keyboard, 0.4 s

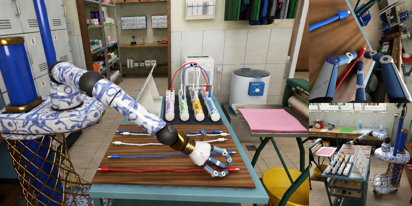R 239 513 632, 84 54 -5, 22 -43 -88, 21, tips 0 -19 147, 16 9 147, -16 9 147. Base. Camera 1345, -1 37 93, 100 4 0

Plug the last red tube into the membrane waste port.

> d1 f5 x12 thumb 0 7 0 index -6 -4 -1 middle 6 -3 0
